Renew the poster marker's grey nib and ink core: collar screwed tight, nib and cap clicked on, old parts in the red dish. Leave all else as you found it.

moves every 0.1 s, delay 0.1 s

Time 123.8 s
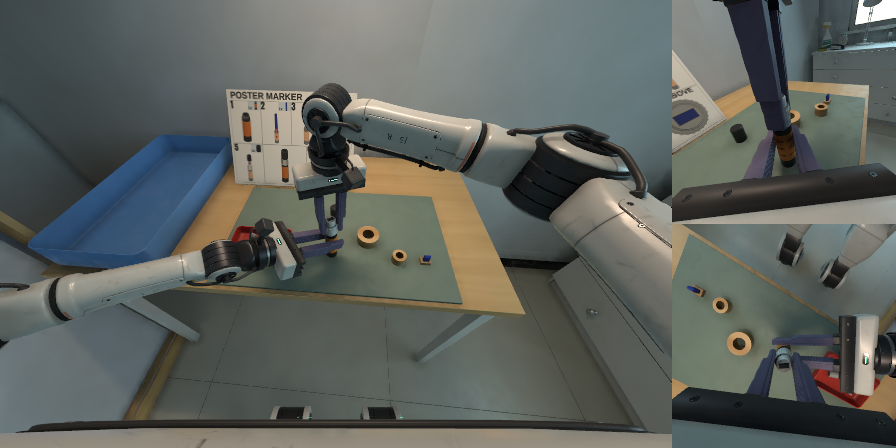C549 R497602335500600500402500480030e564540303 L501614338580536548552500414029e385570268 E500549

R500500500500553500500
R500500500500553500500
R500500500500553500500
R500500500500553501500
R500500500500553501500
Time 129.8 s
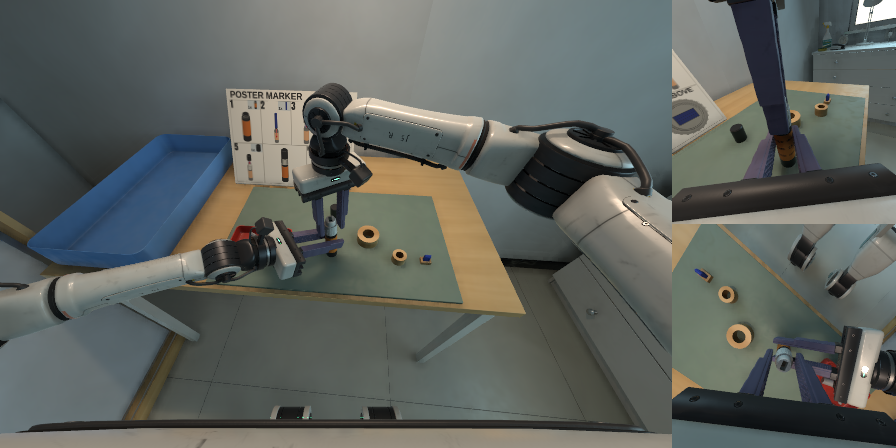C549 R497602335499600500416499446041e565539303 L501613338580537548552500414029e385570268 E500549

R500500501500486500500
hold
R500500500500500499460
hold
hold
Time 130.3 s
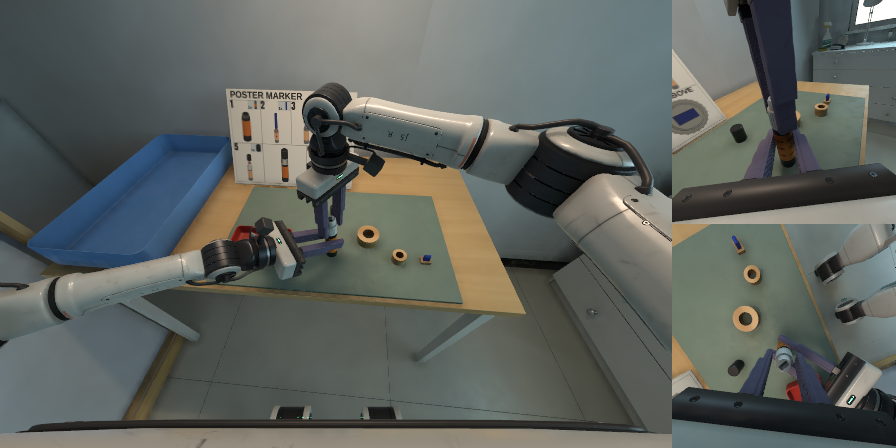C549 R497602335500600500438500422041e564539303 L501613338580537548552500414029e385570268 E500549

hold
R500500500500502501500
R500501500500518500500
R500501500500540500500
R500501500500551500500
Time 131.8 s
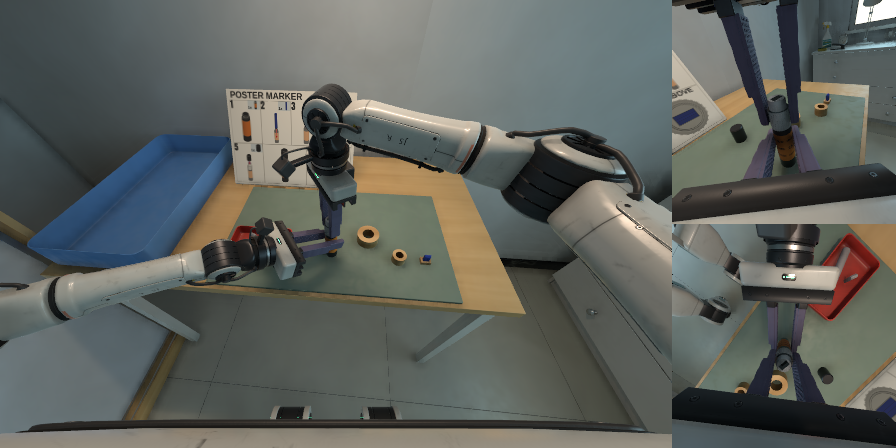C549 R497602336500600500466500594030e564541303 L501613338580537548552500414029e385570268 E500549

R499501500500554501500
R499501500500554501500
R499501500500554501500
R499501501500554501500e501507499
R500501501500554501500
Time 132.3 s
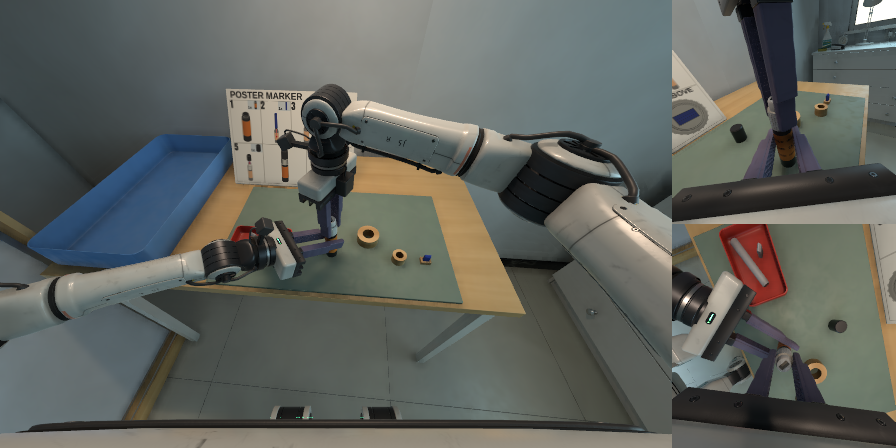C549 R497602335500600500562499579030e564542303 L501613338580536548552500414029e385570268 E500549

R500501501500554500500
R500501501500554500500
R500501501500554501500
R500501500500554501500
R500501501500554500500
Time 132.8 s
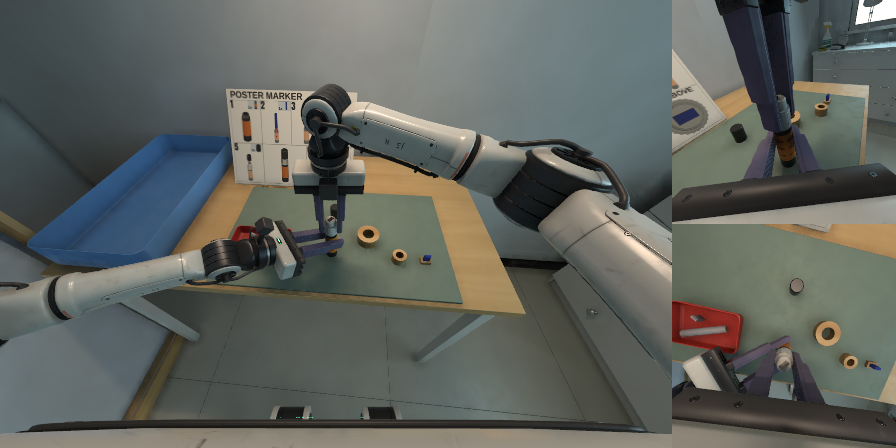C549 R497603335500600500599500489030e564545303 L501613338580537548552500414029e385570268 E500549

R499501501500552500500
R500501501500535500500
R500501500500514501500
hold
hold
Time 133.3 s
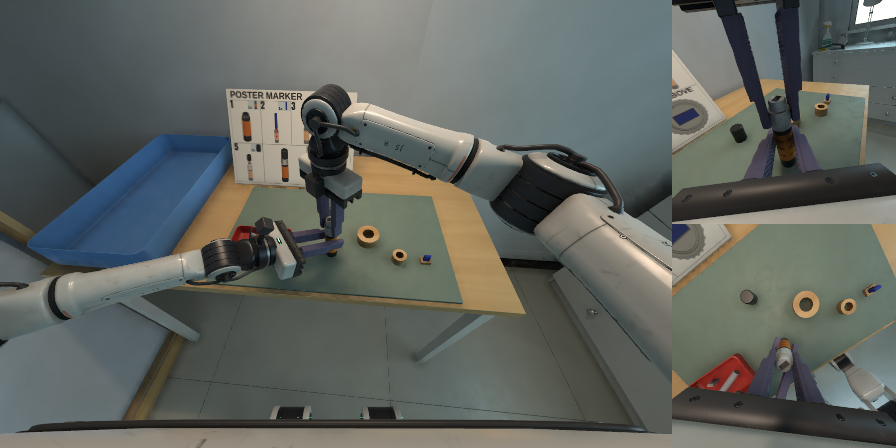C549 R497603335500600500567500426030e563546303 L501613338580537548552500414029e385570268 E500549

R500501501500508500500
R500501501500515500500
R500501501500518500500
R500501501500519501500
R500501501500519501500
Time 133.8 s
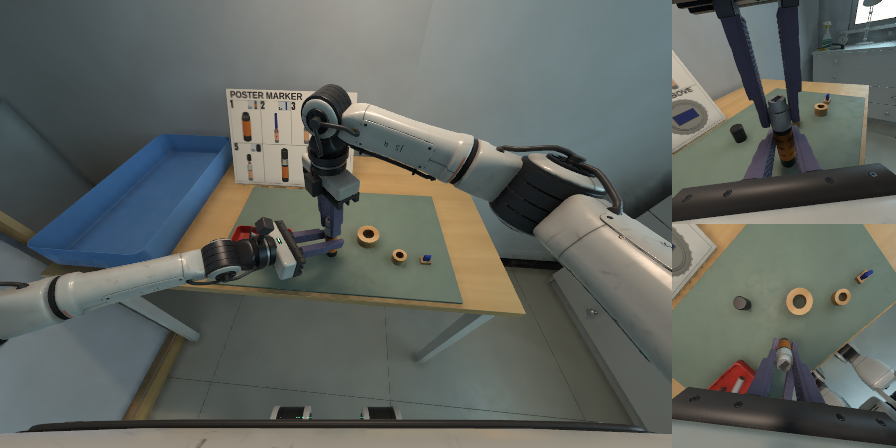C549 R497603335500600500553500415030e563546303 L501613338580537548551500414029e385570268 E500549

R500501501500518500500
R500501500500518500500
R499501500500518500500
R499501500500511500500
R499501500500504500500
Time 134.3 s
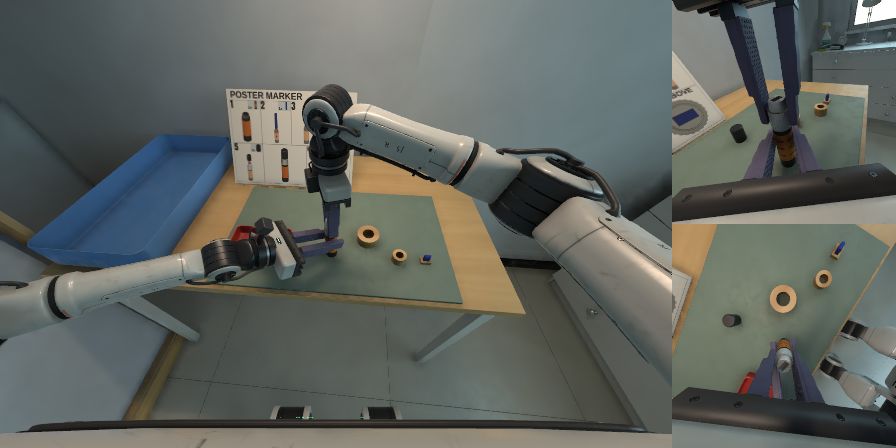C549 R497603336500600500522500402029e563547303 L501613338580536548551500414029e385569268 E500549

hold
hold
R499501500500508500500
R499501500500516500500e499505499
R500501501500520501500
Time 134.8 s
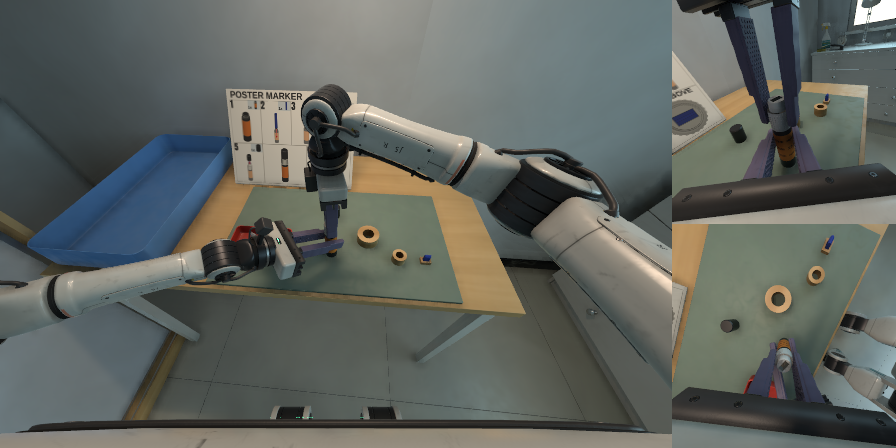C549 R497603335500600500512500401029e563547303 L501613338580536548551500414029e385569269 E500549

R500501501500519501500
R500501502500513500500
hold
hold
hold
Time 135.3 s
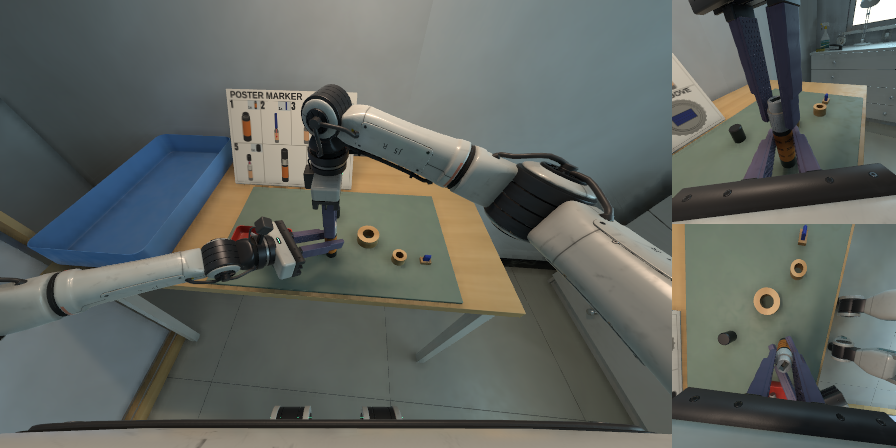C549 R497603335500600500492500400029e563549302 L501613338580537547550500414028e385568269 E500549

R500501502501502500512
hold
hold
hold
hold
hold
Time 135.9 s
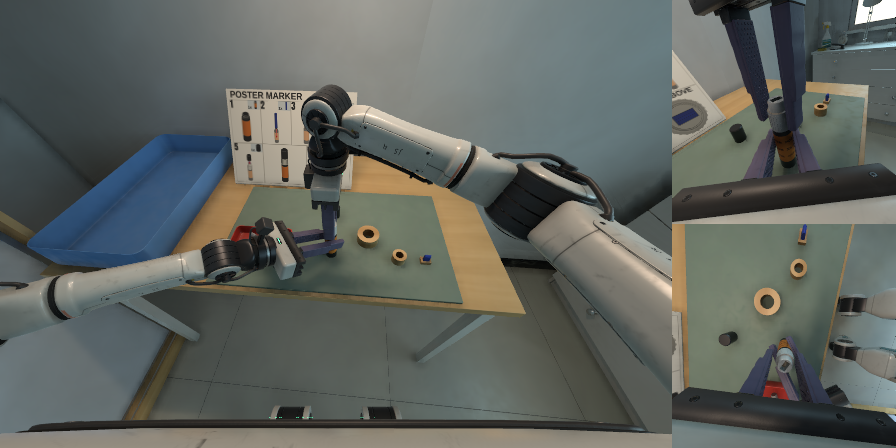C549 R497603336500600500491500400041e563549302 L501613338580537548552500414028e385570268 E500549

R501500500500488500500
R501500500500467500500
R500500500500452500500
R500500500500448500500
R500500501500448500500
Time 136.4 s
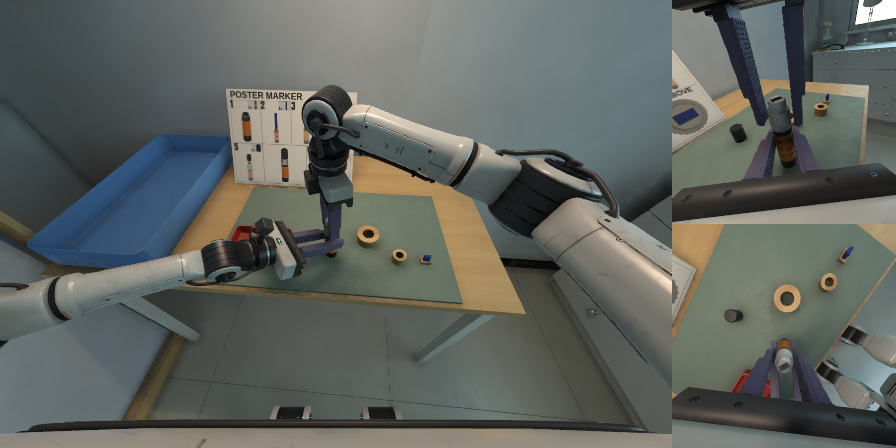C549 R497603335500600500542500409041e563548302 L501613338580537548552500414028e385570268 E500549

R500500501500447500500
R500500501500447500500
R500500500500447500500
R500500500500447500500
R500500501500447500500
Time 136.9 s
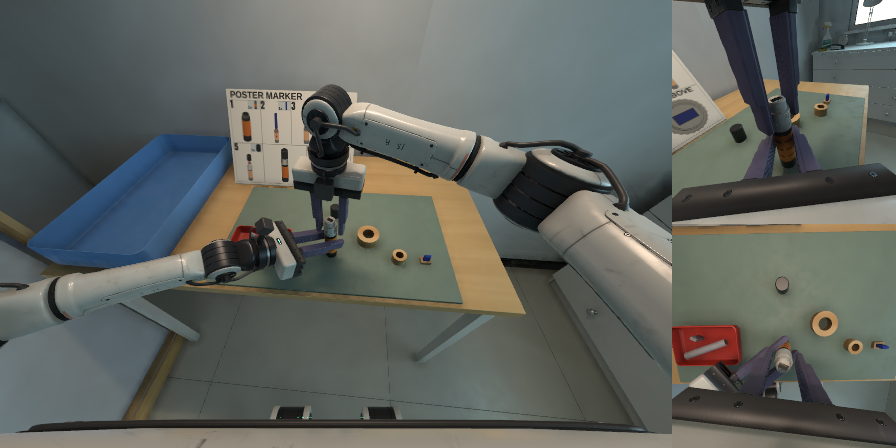C549 R497603335500600500599500486041e564545303 L501613338580537548552500414028e385570268 E500549

R500501501500447500500
R500501500500447500500
R500500500500459500500
R500500500500480500500
hold
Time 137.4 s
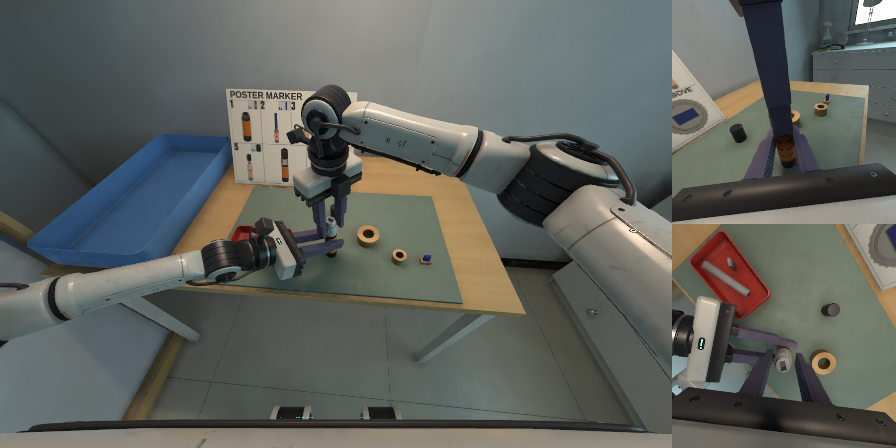C549 R497603336500600500575500566041e564543303 L501613338580537548552500414028e385570268 E500549

hold
R500500501500501500460
hold
hold
hold
R501500501500500500500
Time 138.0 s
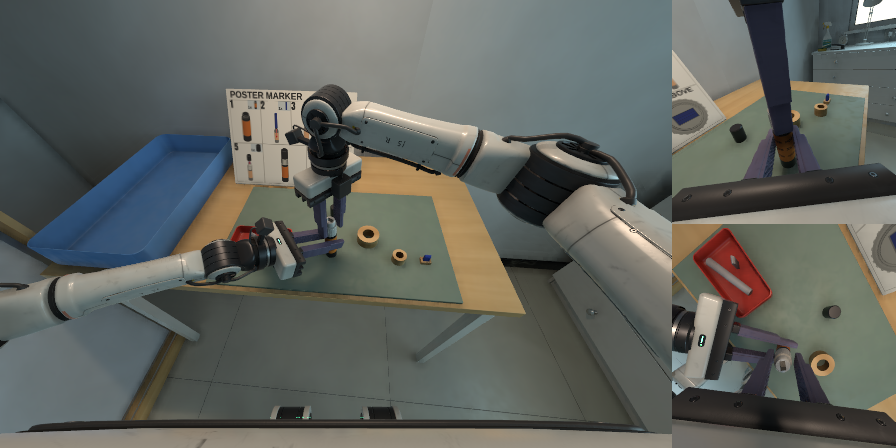C549 R496603335500600500574500567030e564543303 L501613338580537548552500414028e385570268 E500549

hold
R501500501500504500500
R501500501500512500500
R501500501500518500500
R501500501500519500500
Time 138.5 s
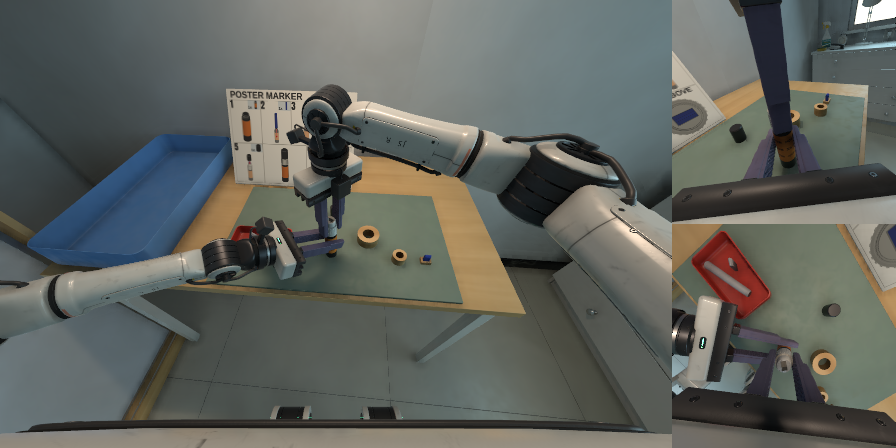C549 R497603335500600500579500562030e564543303 L501613338580537548551500414028e385569269 E500549

R500500501500515500500
R500500501500508500500
L499504500
R501500501500503500500
hold
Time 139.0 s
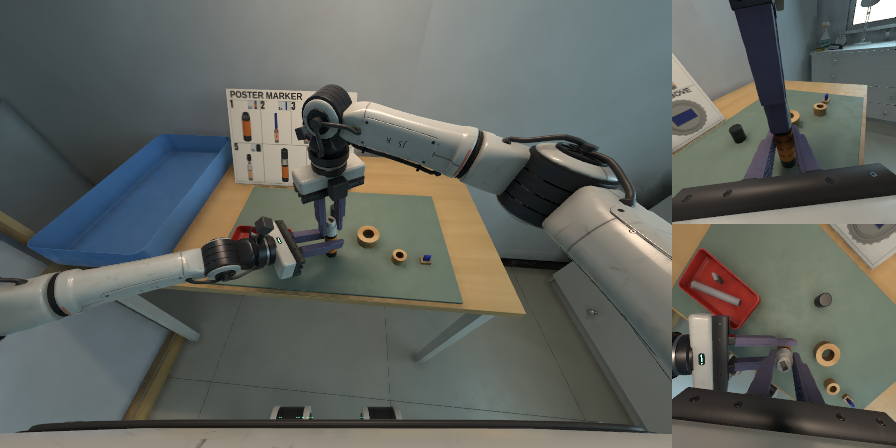C549 R497603335500600500589500546029e564543303 L501613338580537547551500414028e385568269 E500549

hold
R500500501500502500517
hold
hold
hold
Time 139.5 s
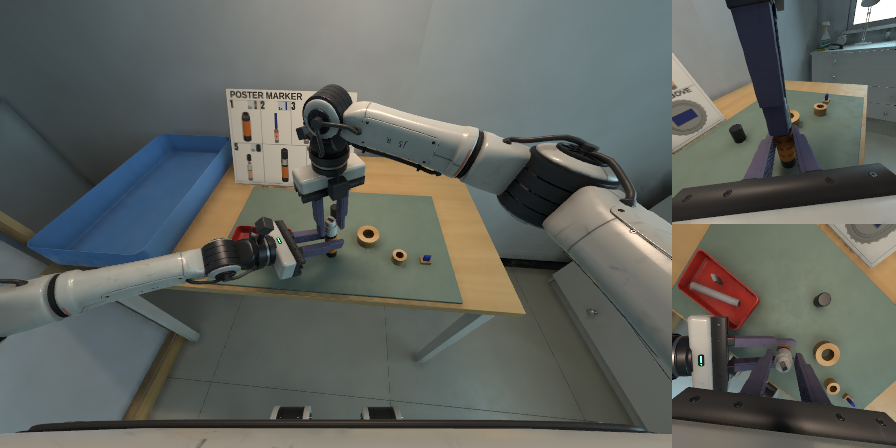C549 R497603336500600500589500545046e564543303 L501613338580537548551500414028e385569269 E500549

hold
hold
R500501500
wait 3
R500496500500498500500
R500490500500496500500
R500482501500493500500
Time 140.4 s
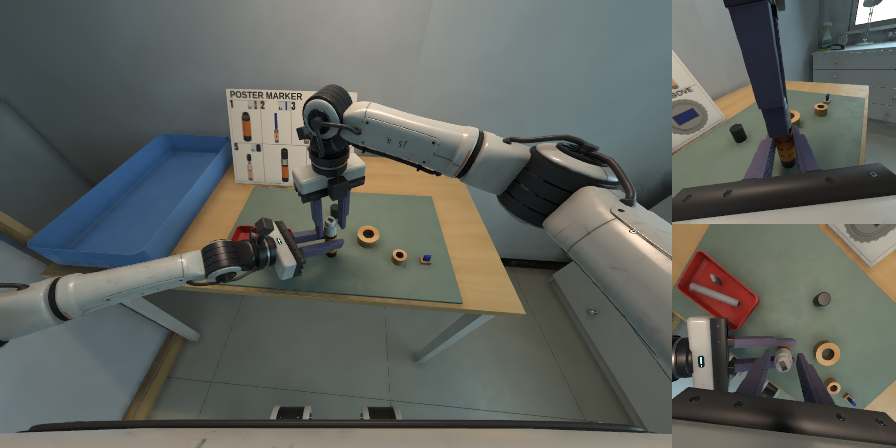C549 R497602335500600500589500545046e564543303 L501613338580536548552500414028e385570268 E500549

R501476500500491500500
R505474500501488501500
R512476500503486502500e516494499
R523483499505486505500
R534492498507486508500
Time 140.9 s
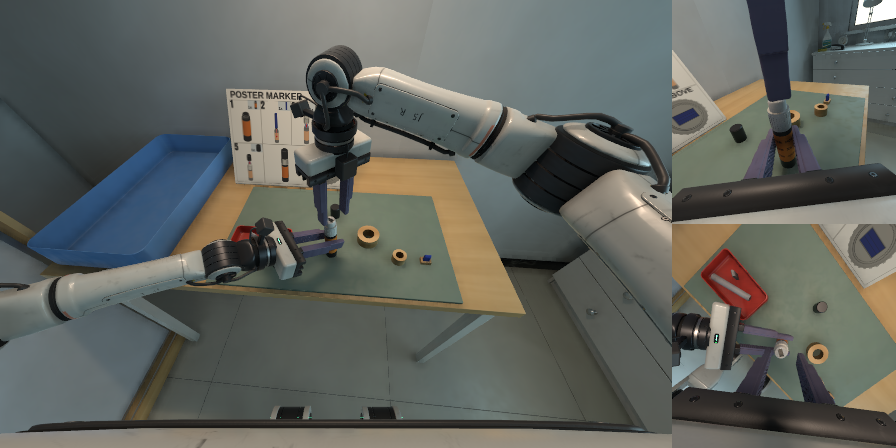C549 R499590335498600502579500561046e568538303 L501613338580536548552500414028e385570268 E500549

R542499497509485510500
R546502496510485512500
R547503496510485513500
R547504496509485513497
R545508496508486513500
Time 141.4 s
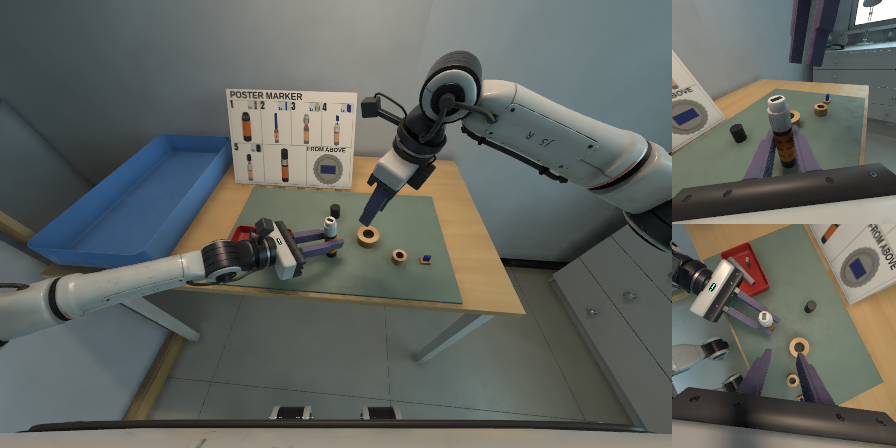C549 R521589334475595517559501581046e603545290 L501613338580536548552500414028e385570268 E500549

R544512495507486515493
R544515494506485516500
R544516494506485516497
R542516495506486516500
R540518495506487516500
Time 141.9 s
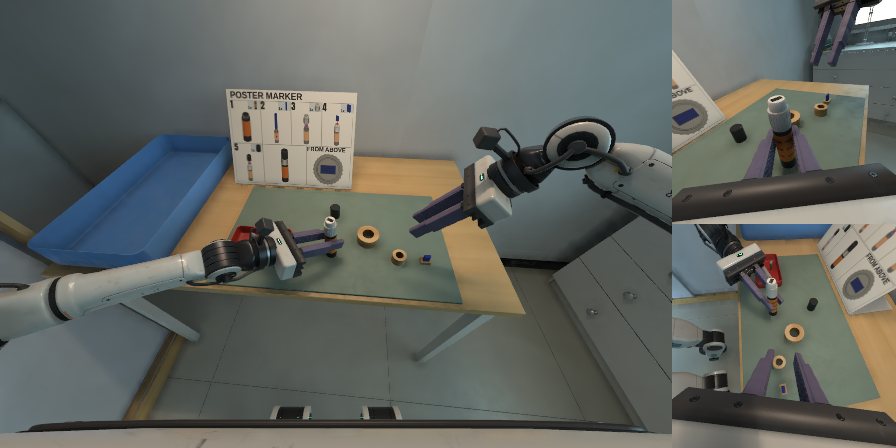C549 R546595331445582518534502594036e629550260 L501613338580537548552500414028e385570268 E500549

R532522496505487515500
R522526496504488513500
R511530497503490511500
R503529498502492509497
R499522499501495505497
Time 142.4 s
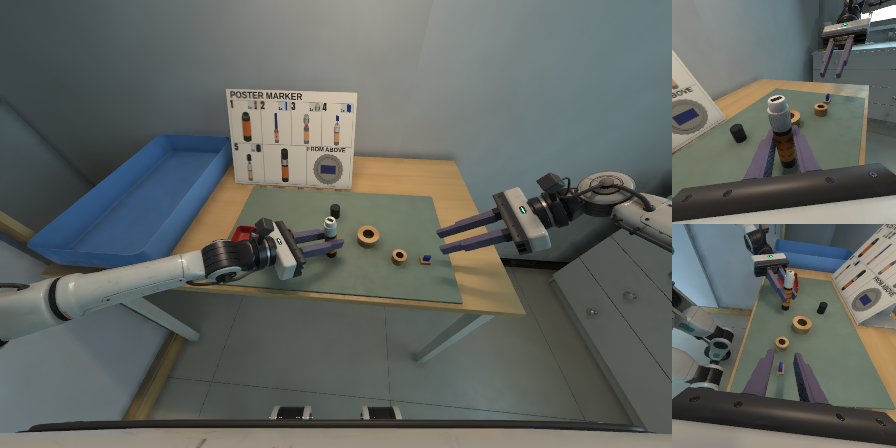C549 R561608329422562509512500599036e632555250 L501613338580537548552500414028e385570268 E500549

R499514500501497502497
R499507499500499501500
hold
hold
R501500501
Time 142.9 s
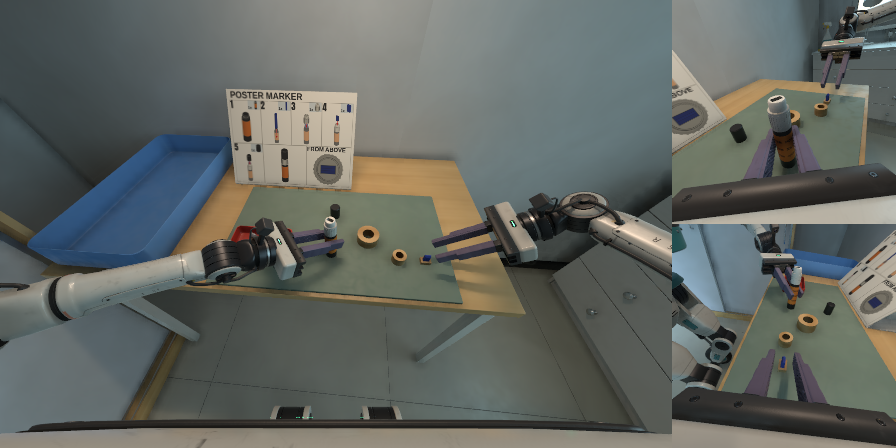C549 R560614328418557506507500600033e629560252 L501613338580537548552500414028e385570268 E500549

hold
hold
hold
R498502500
R497505501500500500496
R495509501
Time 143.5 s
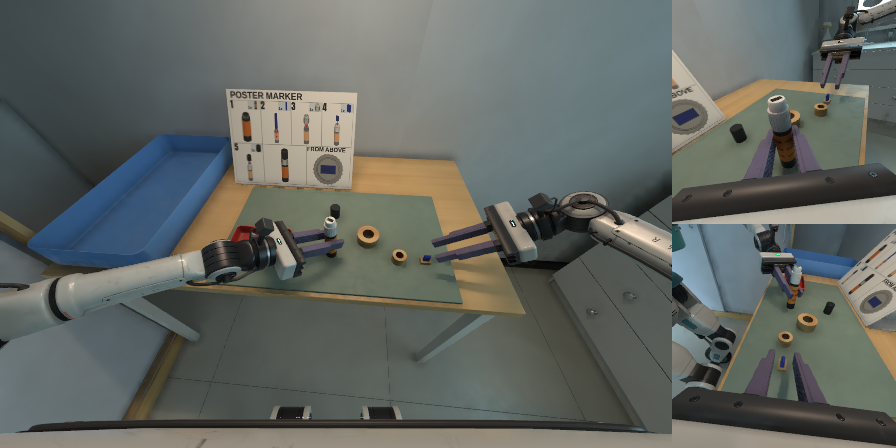C549 R560615328418557506507500600033e629560252 L501613338580536548552500414028e385570268 E500549

R493512501500499500493
R492512501
R493510501
R496506501
R498503501
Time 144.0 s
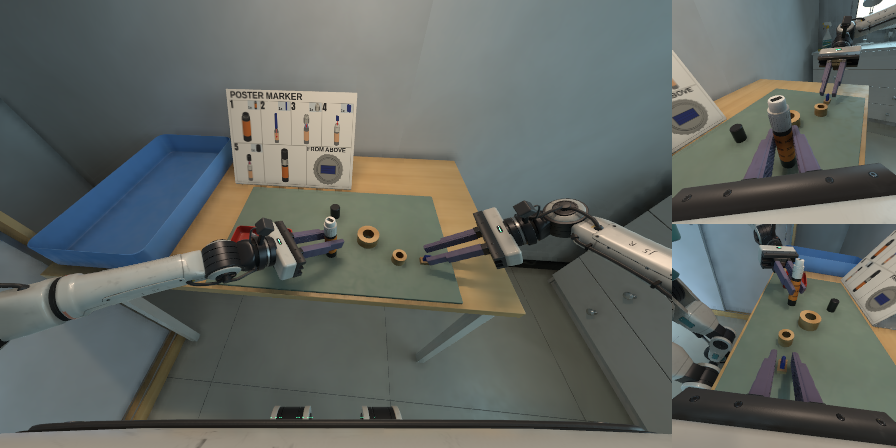C549 R557620329418557505506500600026e628563254 L501613338580536548552500414028e385570268 E500549

hold
R500501500
R500501500500500500474
R500500500
hold
hold
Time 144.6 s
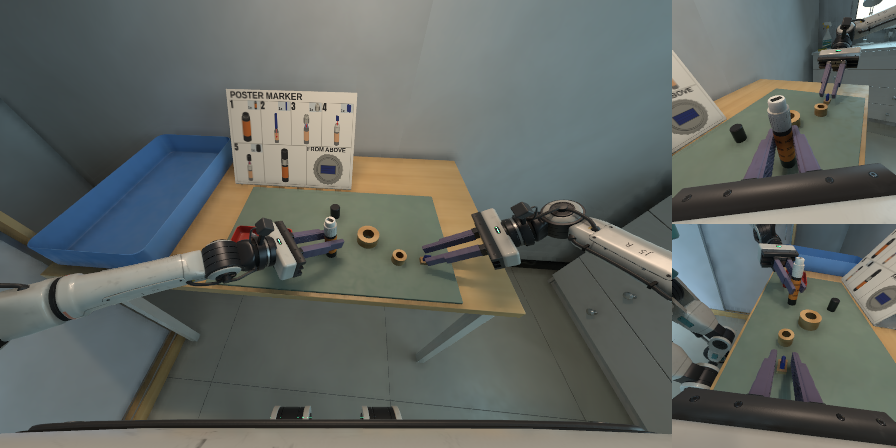C549 R556621329418557505506500600024e627564254 L501613338580536548552500414028e385570268 E500549

hold
hold
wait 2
R500495500
R500489500
R498480501500501500500
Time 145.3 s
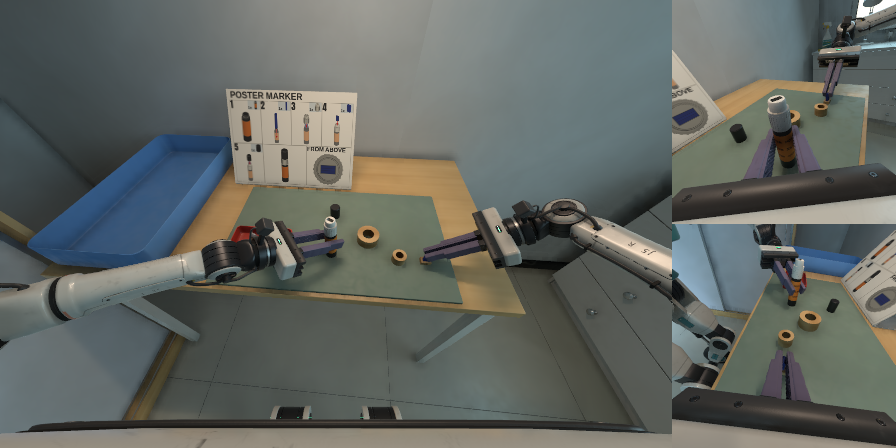C549 R557619329418557505506500600007e627563254 L501613338580537548552500414028e385570268 E500549

R494472502500502500500
R485467503500504500500e506486498
R475467504500506500500e505486499
R466468506500509501500
R460469507500510501500
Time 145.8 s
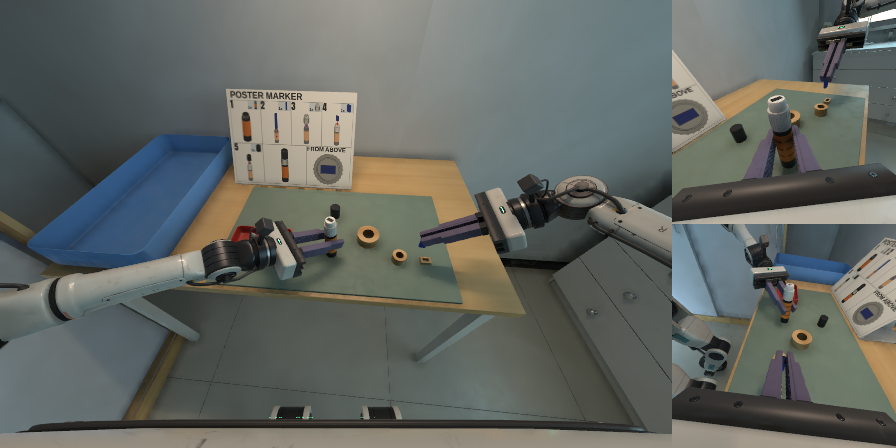C549 R548603330419558512514500599007e630557253 L501613338580536548552500414028e385570268 E500549

R457470508500511501500
R456471508500512500500
R455475507500511500500
R454479506500511501500
R451485504500511501500
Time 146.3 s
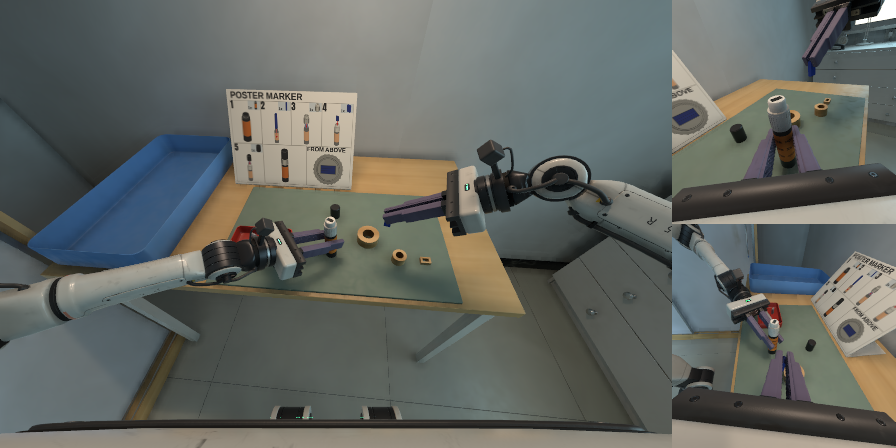C549 R524588334423558528534500594007e628554259 L501613338580536548552500414028e385570268 E500549

R450490503500510500500
R452493504500509500500
R456496504500508501500
R466501504500507501500
R477504504500505500500e483506516
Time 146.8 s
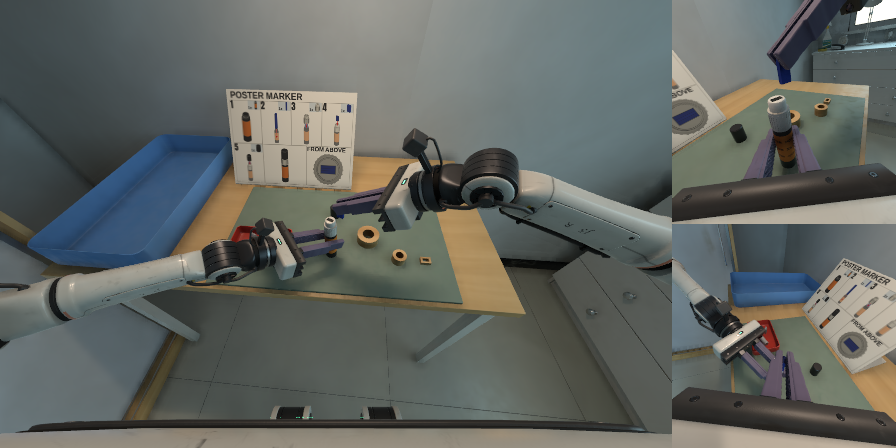C549 R499584336429557540549500587007e616558276 L501613338580536548552500414028e385570268 E500549

R489506503
R496506502
hold
hold
hold
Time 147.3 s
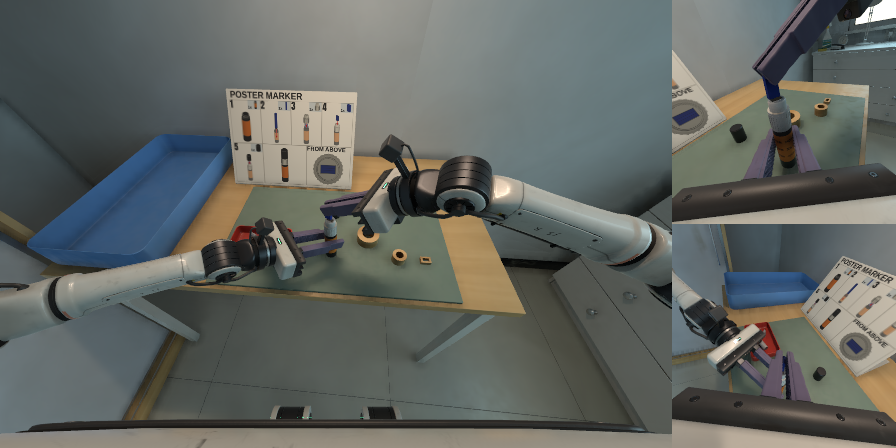C549 R494586336430557542552500586007e610560281 L501613338580536548552500414028e385570268 E500549

R500501500
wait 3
R501500500
R501501500
R501503500
R501505500
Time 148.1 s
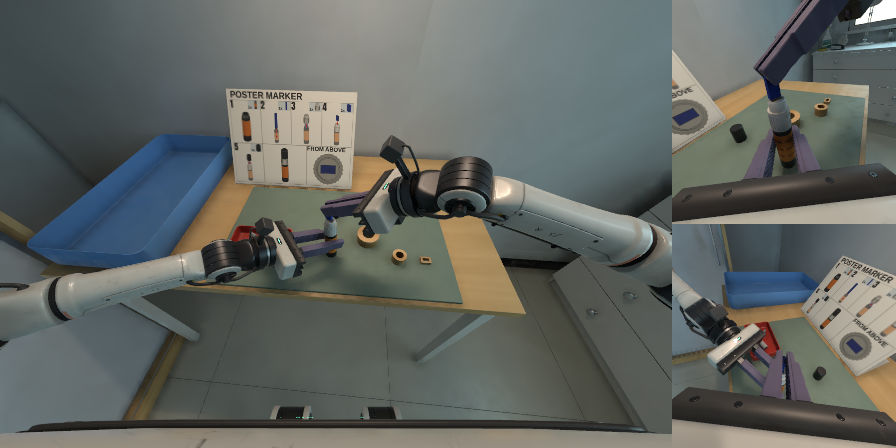C549 R494586336430557542552500586007e610560280 L501613338580536548552500414028e385570268 E500549

R501506500
R501506500
hold
R501507500
hold
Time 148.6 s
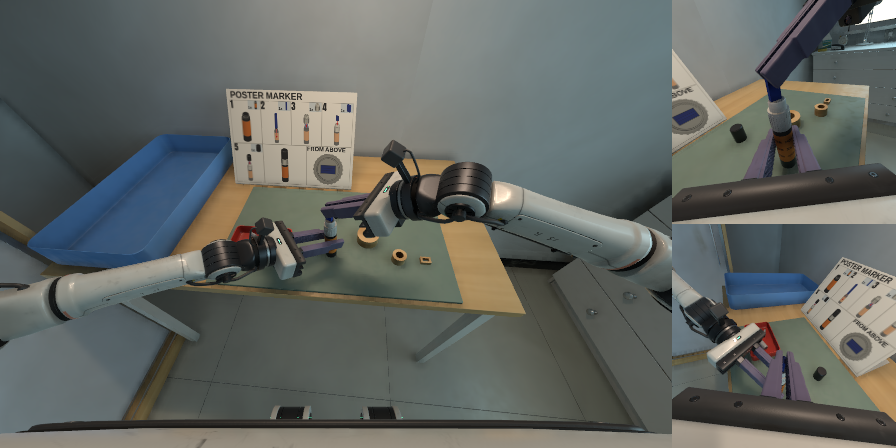C549 R494587336429556543551499586007e611561280 L501613338580536548552500414028e385570268 E500549

hold
R501504500
R502503500
R502502500
hold
R501503501
R501504501
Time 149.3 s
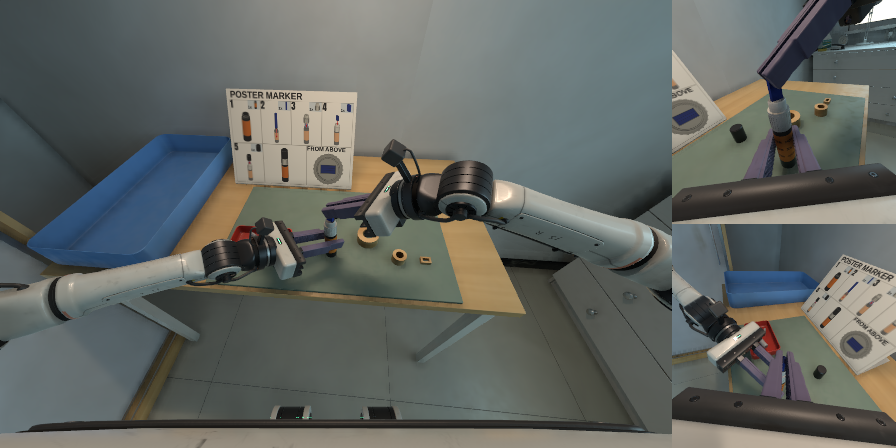C549 R495587336430557542552500586007e611560279 L501613338580536548552500414028e385570268 E500549

R500504500
R500502500
hold
hold
R500502500
R500504500
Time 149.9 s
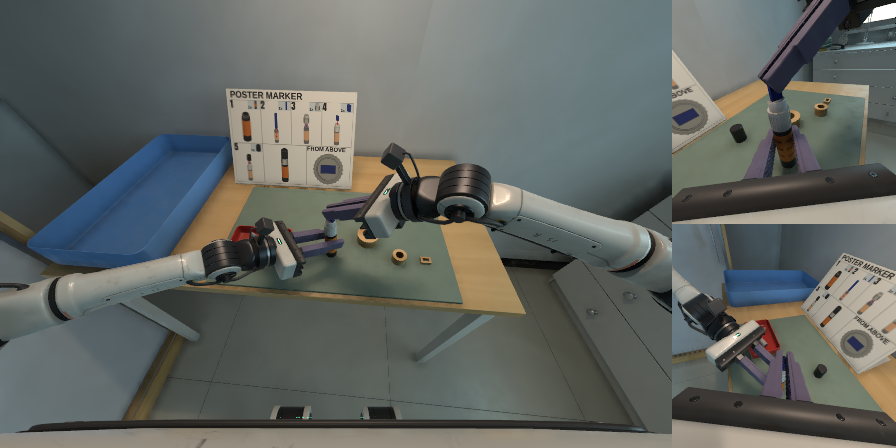C549 R495589336430557543552500586007e611561279 L501613338580537548552500414028e385570268 E500549

R500507500
R501509500
R501511500
R501514500
R501515500
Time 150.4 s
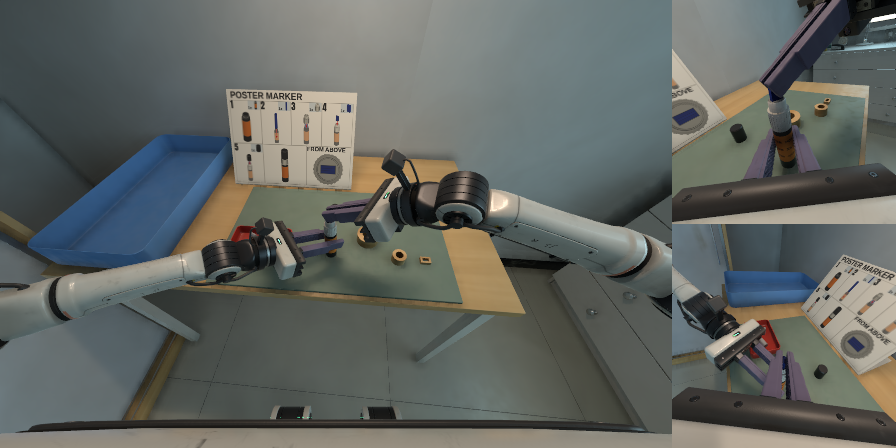C549 R495590336429556543551499586007e611563278 L501613339580536548552500414028e385570268 E500549

R501513500
R501509501
R501504501
R501500500
R500497500
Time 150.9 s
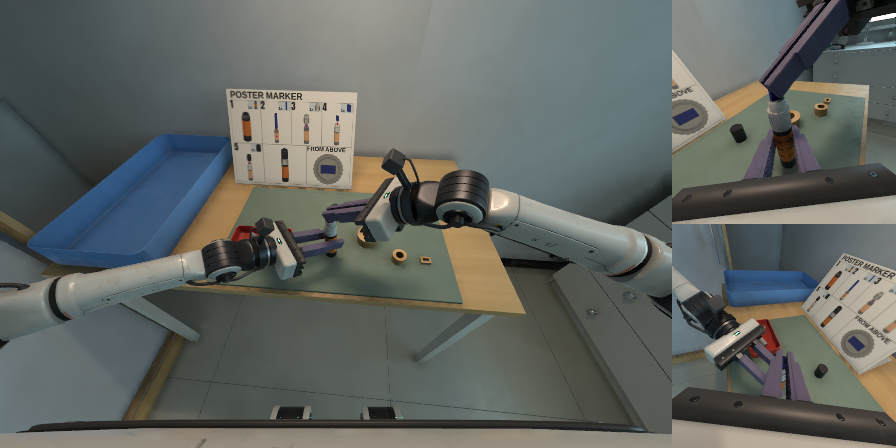C549 R495590336430557543552500586007e611562278 L501613338580537548552500414028e385570268 E500549

hold
hold
hold
R500500500500500500500
hold
hold
hold
R500500500
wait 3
R500500500500500500525
hold
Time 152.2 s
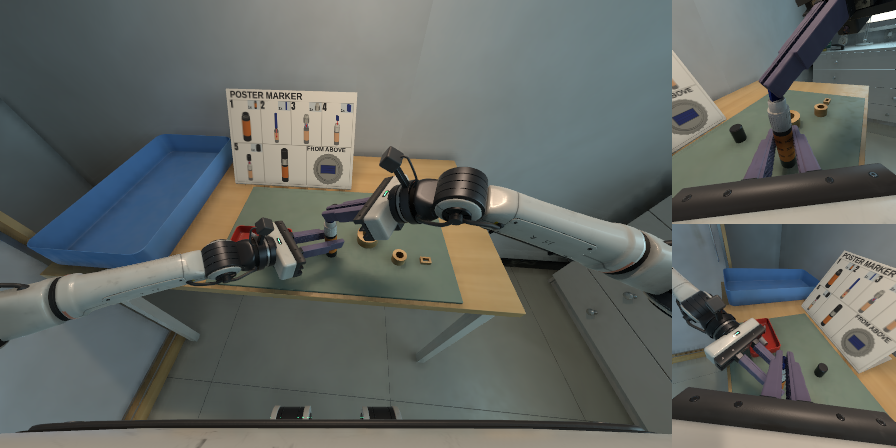C549 R495590336430558542552500586007e611562279 L501613338580536548552500414028e385570268 E500549

hold
hold
R500500501
R501494500
R501487501
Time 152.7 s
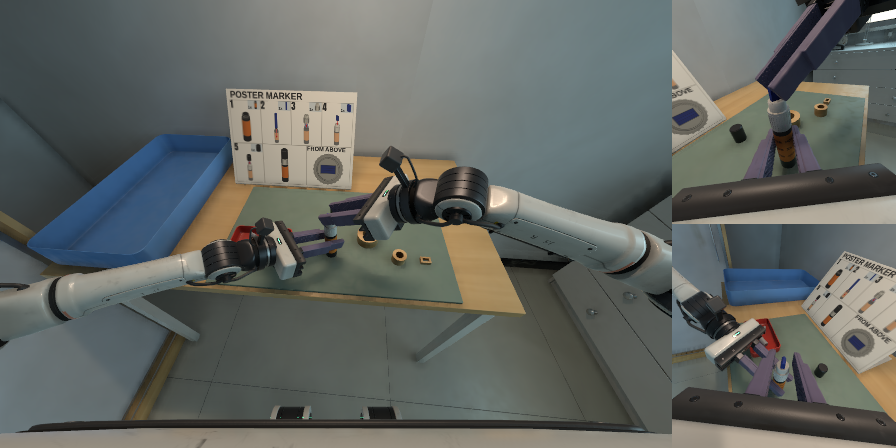C549 R495590336430558542552500586032e611562279 L501613338580536548552500414028e385570268 E500549

R501482504500500501500
R502481509500500501508
R505487519
R508495530500499501517
R510505541501499502500
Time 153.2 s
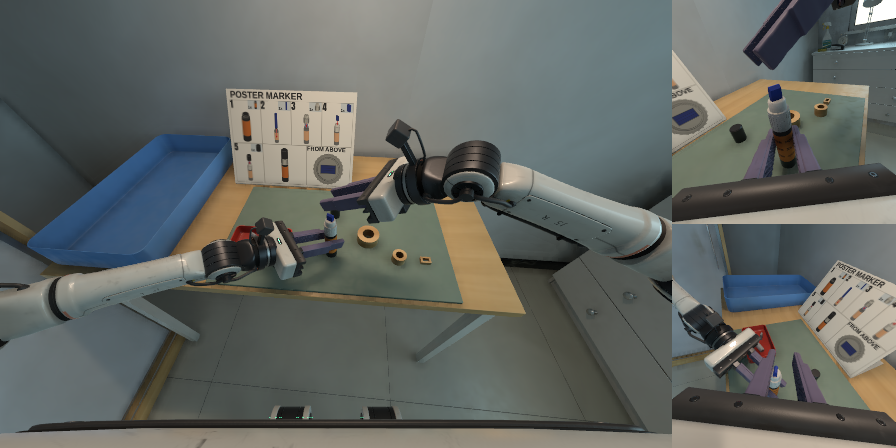C549 R496582341430557543552500586032e610558281 L501613338580536548552500414028e385570268 E500549

R511513545501499502519
R510521541501499501500
R509528535501499501500
R506537525
R503544517
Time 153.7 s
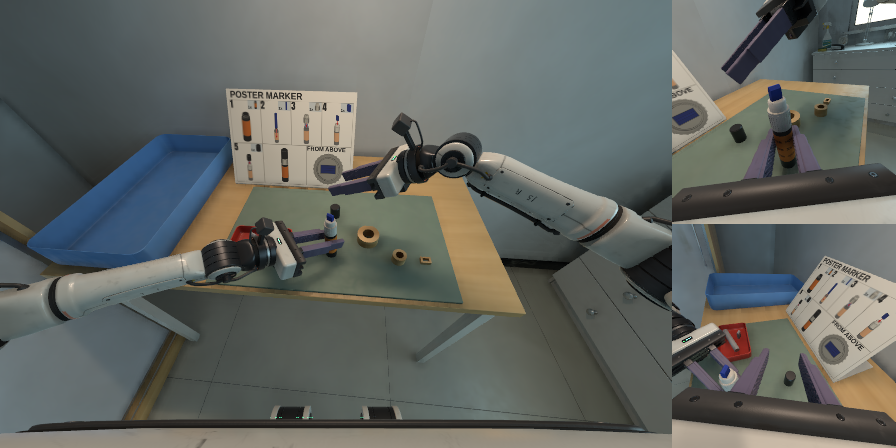C549 R501590362427555541549500587055e606561284 L501613338580536548552500414028e385570268 E500549

R501545511
R501540508
R501528505
R501516503
R500507502
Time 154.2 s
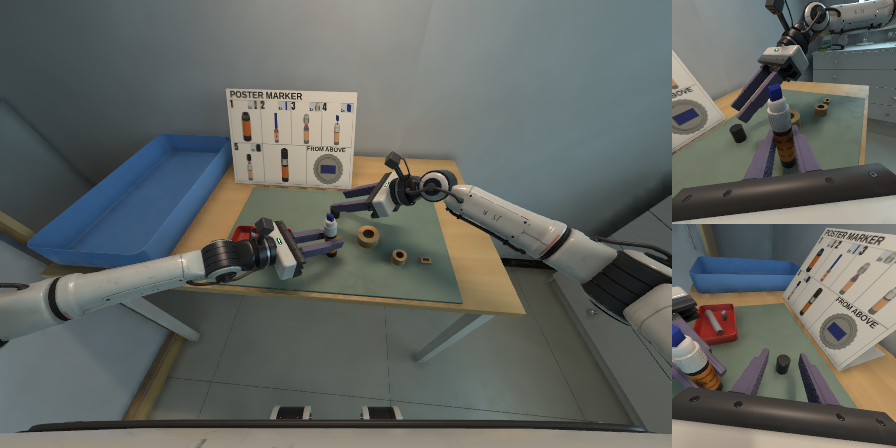C549 R502611368427554541549500587055e600570283 L501613338580536548552500414028e385570268 E500549

R500503501
hold
hold
hold
R498503501
R496507502500500500496
